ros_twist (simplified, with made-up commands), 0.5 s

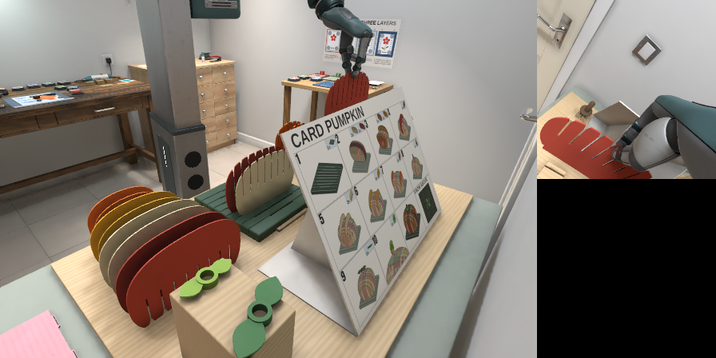R 140 -586 1135, 1 -8 -100, 10 -99 8, 0, tips 15 39 124, 17 52 126, 7 44 67. Base. Camera -444 -1075 1246, 51 72 -47, 82 -58 1

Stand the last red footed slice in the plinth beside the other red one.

twist: {linear: {x: -0.138, y: 0.075, z: 0.002}, angular: {x: -0.01, y: 0.01, z: -0.24}}
gripper: {position: 0.000}
thumb: {thumb_x: 0.000, thumb_y: 0.000, thumb_z: 0.000}
index: {index_x: 0.000, index_y: 0.000, index_z: 0.000}
middle: {middle_x: 0.000, middle_y: 0.000, middle_z: 0.000}
cmd_vel: {linear: {x: 0.000, y: 0.000}, angular: {z: 0.000}}
